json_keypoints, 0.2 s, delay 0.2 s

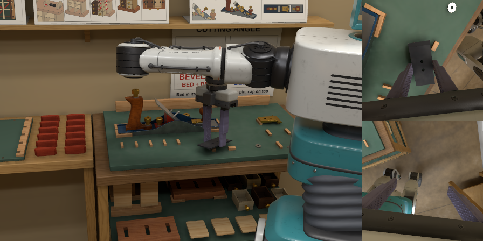R 269 -200 302, 0 0 -100, 0 -100 0, 128. L 233 363 50, -13 -6 -99, -46 -88 11, 50. Base. Camera -977 162 682, 88 23 -42, 27 -96 4
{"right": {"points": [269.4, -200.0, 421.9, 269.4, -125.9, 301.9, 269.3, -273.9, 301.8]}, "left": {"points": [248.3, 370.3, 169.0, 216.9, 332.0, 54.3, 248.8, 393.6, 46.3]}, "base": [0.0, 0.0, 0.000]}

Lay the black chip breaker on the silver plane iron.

{"right": {"points": [269.4, -200.1, 421.8, 269.4, -126.0, 301.8, 269.4, -274.0, 301.8]}, "left": {"points": [249.2, 370.2, 183.2, 220.0, 336.5, 67.9, 247.2, 389.2, 61.1]}, "base": [0.1, 0.0, 0.000]}
